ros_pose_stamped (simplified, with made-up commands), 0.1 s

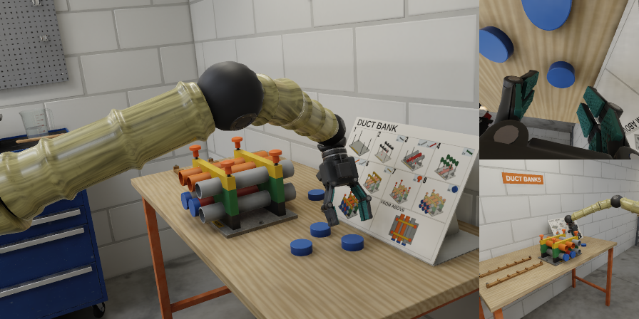R 785 -676 72, -36 -30 -88, 63 -78 1, 74. Base. Camera -252 -975 526, 84 48 -25, 47 -88 -10
pose: {position: {x: 0.7853, y: -0.6761, z: 0.0721}, orientation: {x: 0.916, y: 0.321, z: -0.226, w: 0.082}}
gripper: {position: 0.0737}
base: {forward: 0.0000, left: 0.0000, turn_left: 0.000}

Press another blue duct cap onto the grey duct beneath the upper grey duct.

pose: {position: {x: 0.7854, y: -0.6758, z: 0.0730}, orientation: {x: 0.916, y: 0.321, z: -0.226, w: 0.082}}
